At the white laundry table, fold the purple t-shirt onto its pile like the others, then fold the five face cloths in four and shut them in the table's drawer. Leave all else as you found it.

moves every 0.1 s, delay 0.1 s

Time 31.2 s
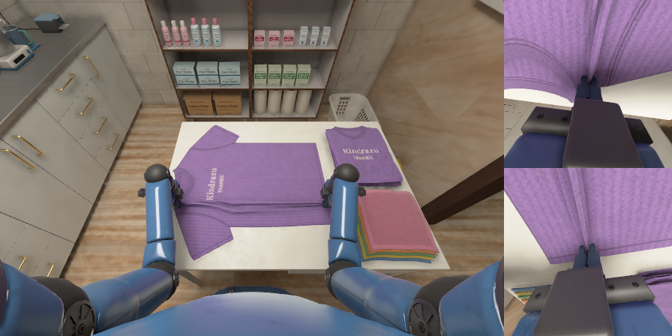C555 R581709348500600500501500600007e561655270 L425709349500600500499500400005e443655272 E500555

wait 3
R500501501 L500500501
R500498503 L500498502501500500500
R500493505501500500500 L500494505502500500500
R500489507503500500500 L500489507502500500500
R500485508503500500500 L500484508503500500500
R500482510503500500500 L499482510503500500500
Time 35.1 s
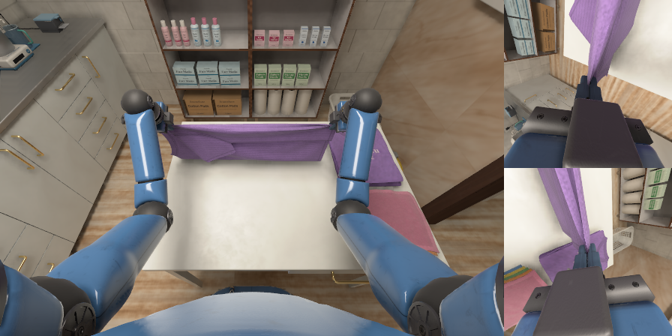C555 R582648401500587550501450587006e567636304 L425648403501586550499550414005e437637305 E500555

hold
hold
R500499499
L500499499
hold
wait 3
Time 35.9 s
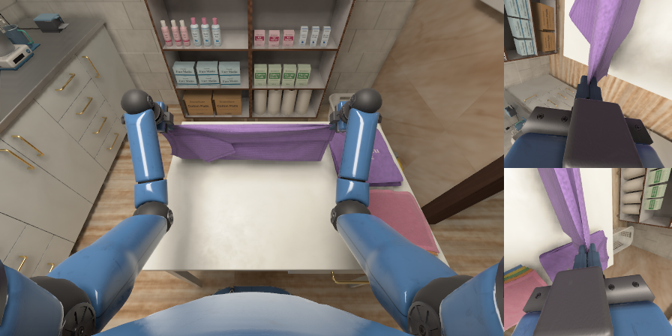C555 R582648401500587550501450587006e567637304 L426648403501586550499550414005e437637305 E500555

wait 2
R500500498 L500501498
R501502496 L500502496
R501505494 L500504494
R500507492 L500506492
R500508490 L499509490
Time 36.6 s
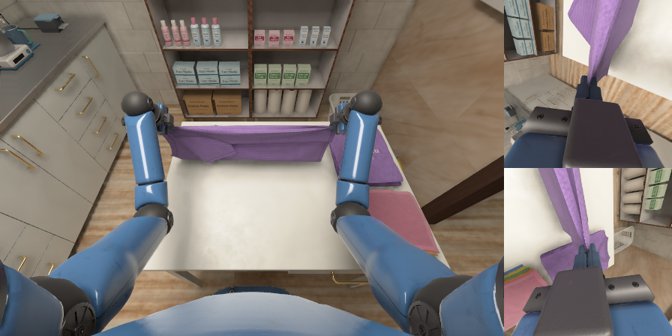C555 R582650399500587550501450587006e567638301 L426650401501586550499550414005e438639303 E500555

R500510488 L499510488
R500511487 L500511487
R501511486 L500511487
R501511486 L500512486
R500513485 L500513484
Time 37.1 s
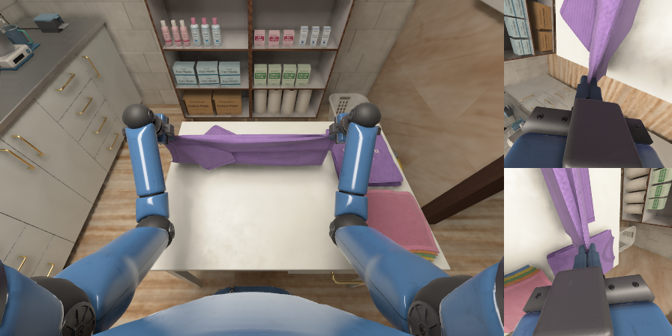C555 R582656393500587550501450587006e566644294 L425656395501586550499550414005e438644295 E500555

R500516482 L500515481
R501517479501500500500 L500517479
R501518477 L500518477501500501500
R500519476501500500500 L500519476
R500520475 L499520475501500500500
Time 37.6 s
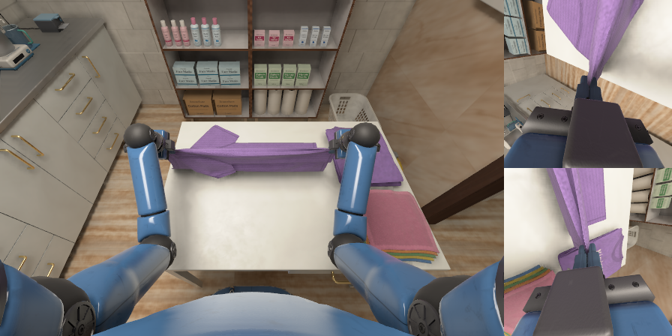C555 R582665382500586551501449586006e564651281 L425665383500586551499551414005e440651282 E500555

R500521474501500500500 L500521475
R500521475 L500521475501500500500
R500520475501500500500 L500520475
R500519476 L500520476502500500500
R501519477502500500500 L500519478
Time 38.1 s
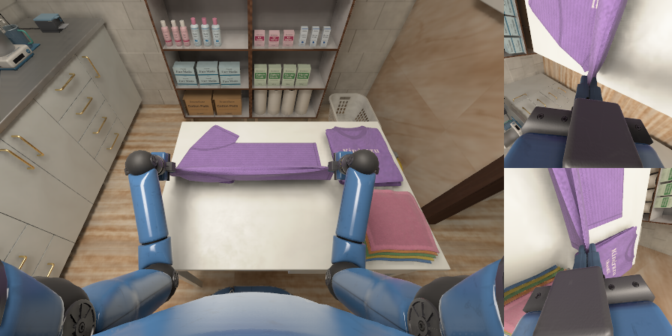C555 R581677368500585552501448585006e561656264 L425677370500585552499552415005e443656265 E500555

R501518479 L500518479502500500500
R500518480501501500500 L500517479
R500519480502501500500 L500518479502499500500
R500519480503500499500 L500519480
R500518480503500499500 L500519480503500500500
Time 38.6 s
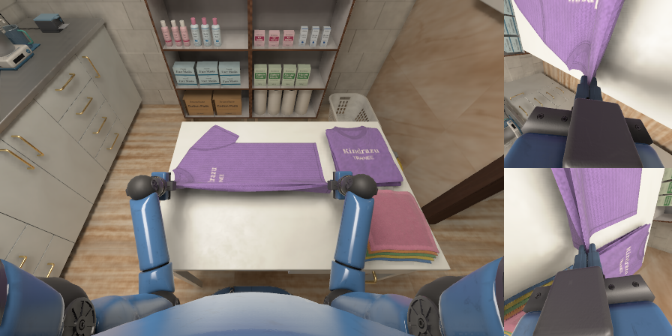C555 R581687357501584555501445584006e556658249 L425687358500584555499555416005e447658250 E500555

R500518480503500500500 L500518480503500500500
R501517481 L500518481503500500500
R501517481502500500500 L500517482503500500500
R500515482503500500500 L500515483503500501500
R500513484503500500500 L500513484503500501500
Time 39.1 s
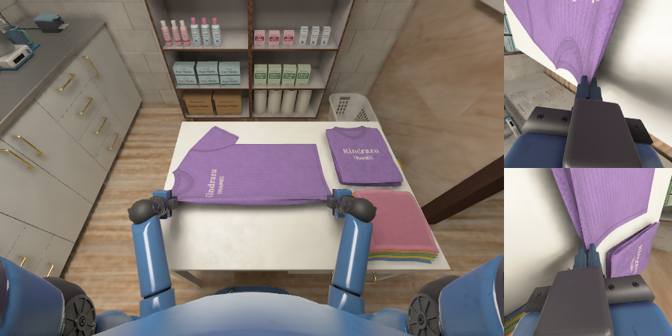C555 R581697346501581559501441581006e551657236 L425697348500581559499559419005e452657237 E500555

R501510485502500500500 L500510484502500500500
R500508486502500500500 L500508485502500500500
R500506487 L500506487
R500505488501500500500 L500505488501500500500
R500504488502500500500 L500504488501500500500
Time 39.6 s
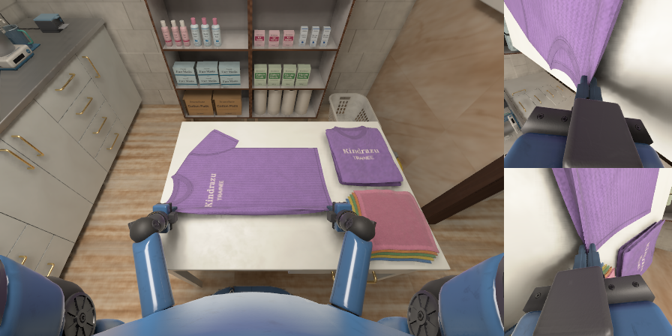C555 R581702338501579562501438579006e547656229 L425702340500579562499562421005e456656229 E500555

R500503488 L500503489502500500500
R500501493 L500501492
L499500497
R500500500
L500500500
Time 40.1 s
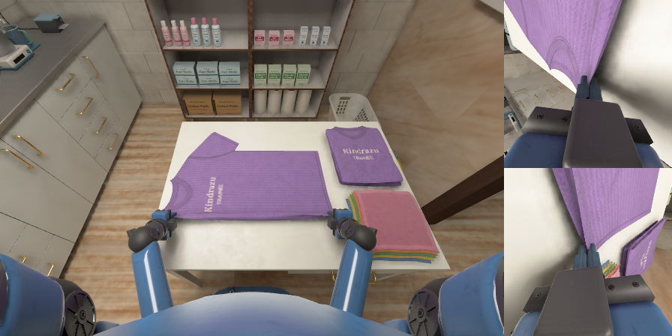C555 R581703335501578563501437578006e545655226 L425703336500578563499563423005e458655226 E500555

hold
hold
hold
R500500498499500500500 L500500498498500500500
R500501497497500500500 L500501497496500500500
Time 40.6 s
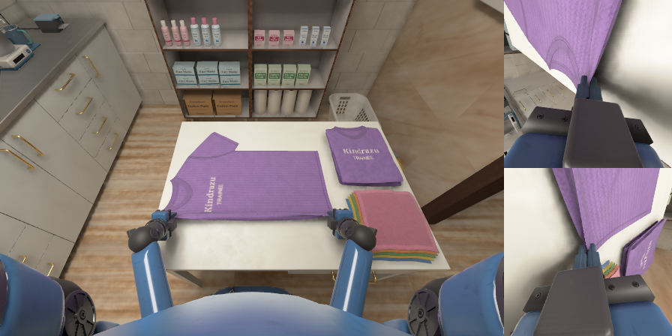C555 R581703335501578563501437578006e545655226 L425703336500578563499563422005e457655226 E500555

R500501495495500500500 L500502495495500499500
R500501493493500499500 L500502493493500499500
R500502491492500499500 L500502492492500500500
R500502491493500500500 L500502492493500501500
R500502493494500500500 L500502494494500500500
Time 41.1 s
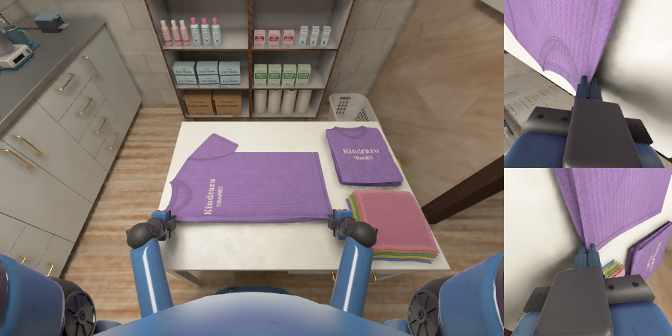C555 R581704331501585553501447585006e546655227 L425704332501585553499553415005e456655228 E500555

R500501495496500500500 L500501496496499500500
R500500498498500500500 L500500498498500500500
hold
L500500499500500500500
hold
